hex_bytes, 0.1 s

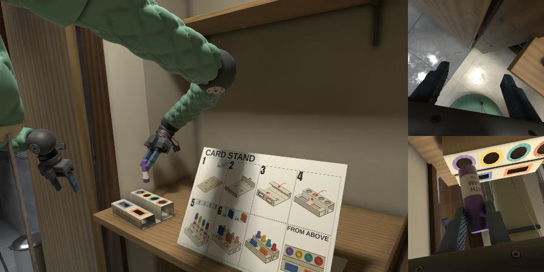R -246 302 1104, -47 70 -53, 75 0 -67, 26. L -536 356 1035, 11 93 36, 96 0 -29, 71. Base. Camera 464, -1 18 98, 100 6 0

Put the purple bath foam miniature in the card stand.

8177F4871800800800CC78008008008008008005A8800800800
